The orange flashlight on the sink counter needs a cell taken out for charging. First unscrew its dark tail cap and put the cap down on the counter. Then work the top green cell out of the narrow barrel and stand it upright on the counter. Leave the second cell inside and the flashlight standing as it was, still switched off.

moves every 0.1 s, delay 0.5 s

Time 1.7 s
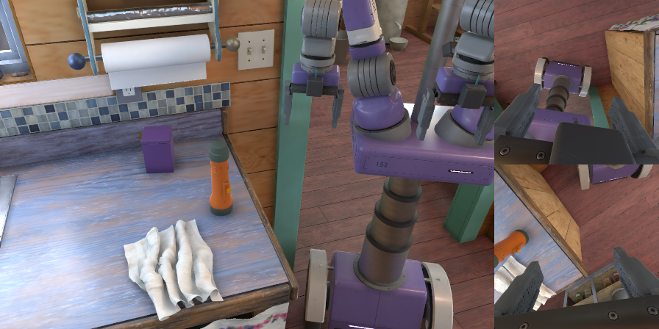C536 R540622455500600500599500484094e563546524 L600608418500600500401500516094e657553466

hold
R498500500500505500500 L497502501499502502500
R496500500500512500500 L492504502497504504500
R494501501500521500500 L484507504494508508500
R491501501500529500500 L477511507492511511500
R488501501500534500500 L471514510492513513500
R486501502500535500500 L465517512491514513500
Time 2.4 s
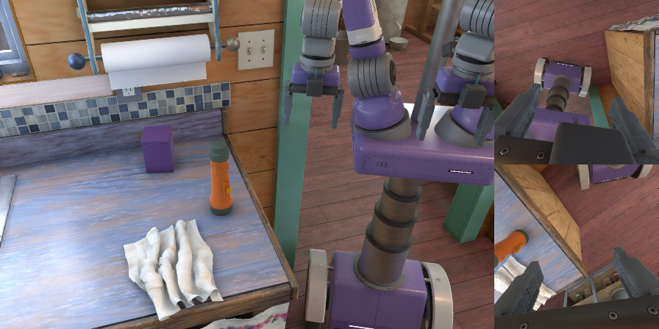C536 R540622455500600500599500483094e563546524 L599608418500600500401500517094e657553466

R483502502500535500500 L463518513491513513500
R480502502500535500500 L462518514491513513500
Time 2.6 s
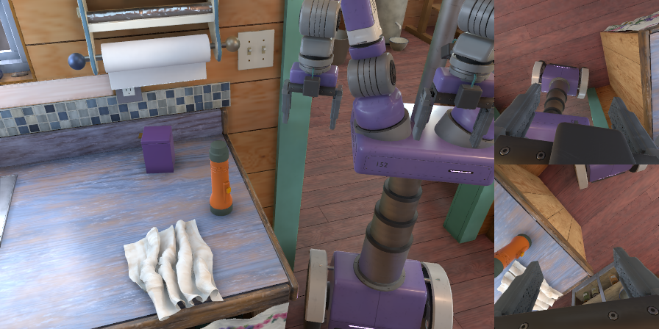C536 R539622455500600500596500471094e563546524 L597610419496600497402496521094e658553467

R479502502500535500500 L462518514491513514500
R477502502500535500500 L462518513491513514500
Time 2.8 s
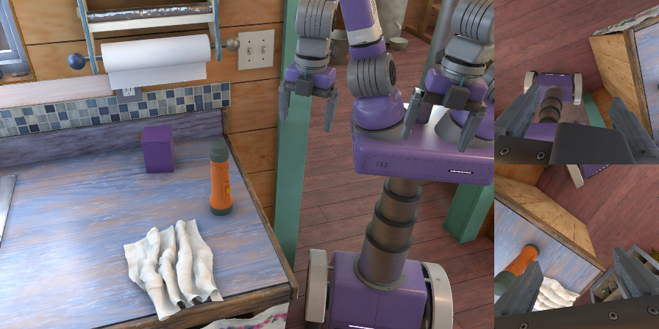C536 R537622455500600500586500449094e563546524 L592612420486599492405489530094e660551468

R477502502500535500500 L462518513491513513500
R476502502500535501500 L462518514491514513500
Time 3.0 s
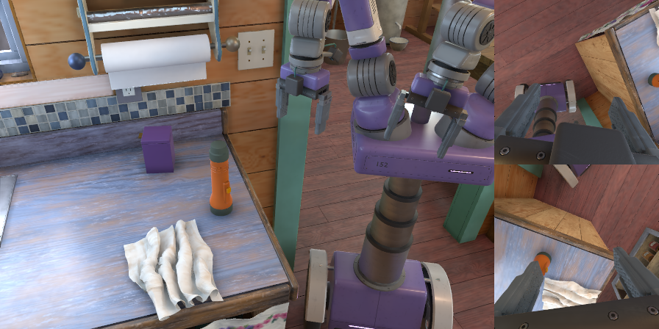C536 R534622456500600500570500428094e563546523 L584616423475596487410483541094e661550470

R476502502500535501500 L462517515491514514500
R477502503500535500500 L463517515492513514500
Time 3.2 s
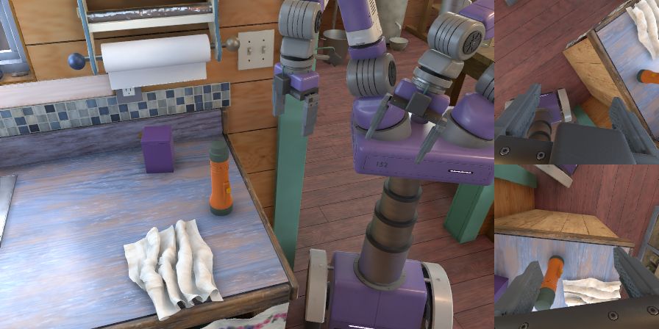C536 R529623456500600500548500412094e562546522 L575620426464592484417477551094e661550470

R477502502500534500500 L463518515492513513500
R476503502500534500500 L463518515491513513500
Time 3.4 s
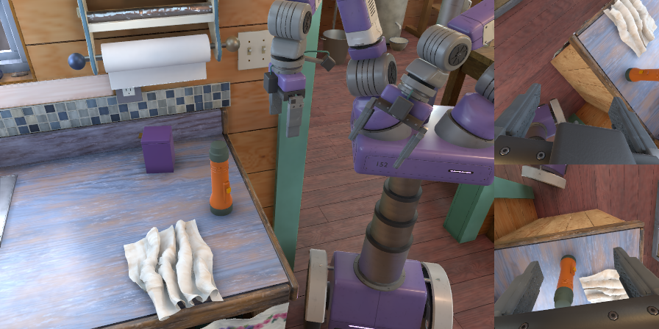C536 R524623457500600500523500403094e561546520 L567624429454587482425473560094e660551470

R476504502500535500500 L463517515491513514500
R477504502500535500500 L463517515491513514500
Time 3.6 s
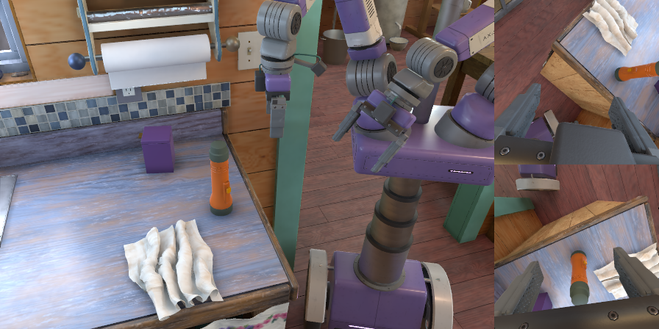C536 R519624457500600500497500400094e559547518 L559628433443580482435470570094e657552469

R478505502500535501500 L464517515491513513500
R478506502500535501500 L464516516491513513500
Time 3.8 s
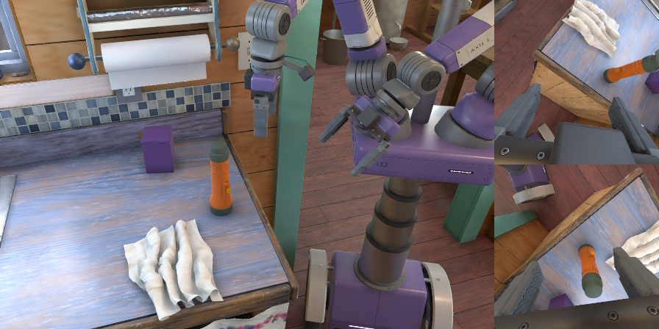C536 R514624458500600500470500405094e558548517 L551632436434573483445469578094e654554467

R478507502500535500500 L464517516491513514500
R479508502500535500500 L464517516491513514500
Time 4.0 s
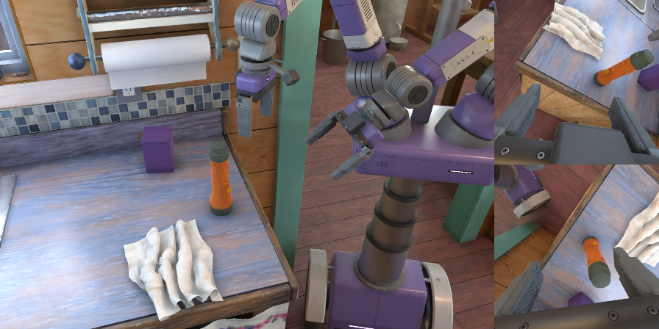C536 R508625458500600500446500416094e556549514 L542636439425565485457469585094e649557465

R482508502500535500500 L465518515491513513500
R485508502500535501500 L466518514491513513500e475543488
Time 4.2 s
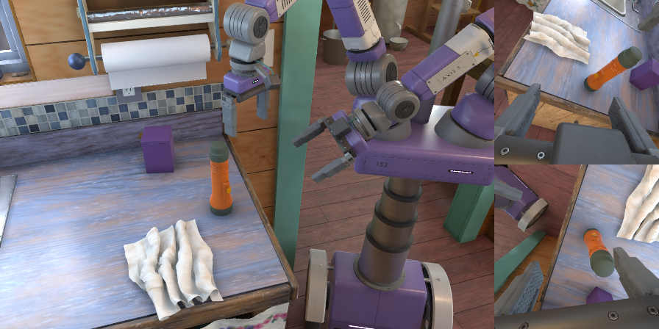C536 R503626459500600500426500433094e554550512 L534640443418556489469471590094e644561462

R488508501500535501500 L470518512491513513500e478545489
R490507501500535500500 L474516511491514514500e482546490
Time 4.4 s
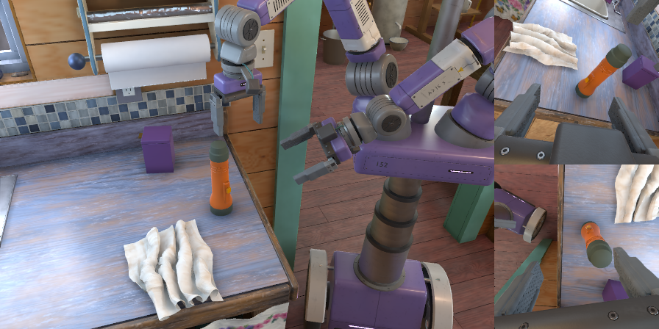C536 R497628459500600500408500461094e551552509 L524644448410544496484476596094e635571457

R492505500500530500500 L481514508492512512500e486540493
R495504500500523500500 L488511505494508509500
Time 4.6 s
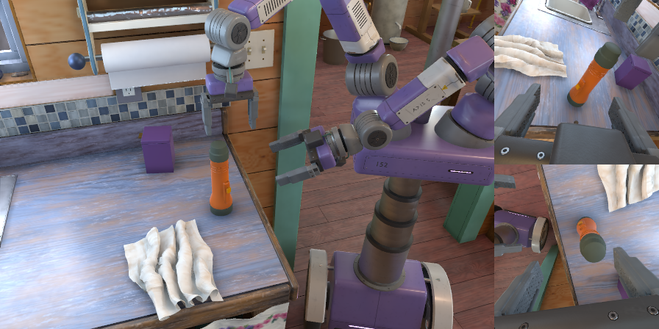C536 R494629460500600500402500480094e550553507 L519647450407537501493480598094e632575456

R498503500500514500500 L493506503497505505500
R499501501
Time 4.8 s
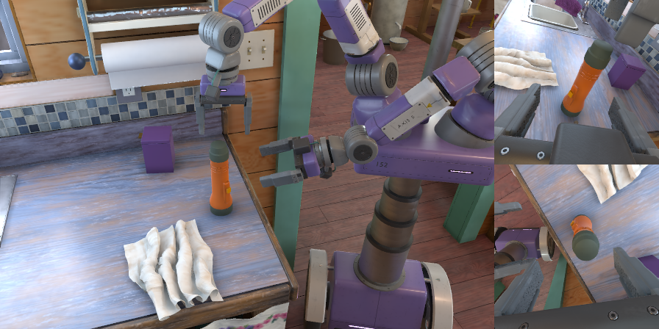C536 R491631460500600500400500507094e548554506 L511651454404528508504487599094e626584453

hold
hold
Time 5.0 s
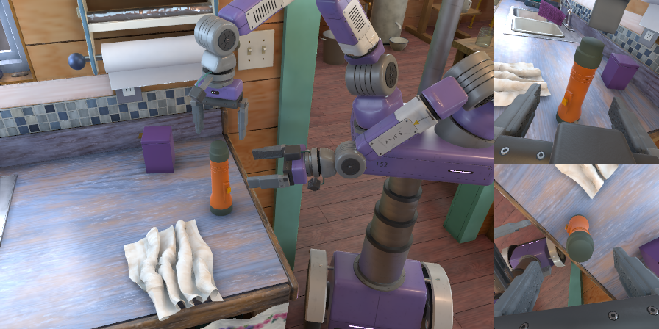C536 R489632461500600500405500533094e547555504 L506654456403519516516494599094e622594451

R500505500500500500492 L493502501500500500493
R500512500500500500484 L484503503500500500487
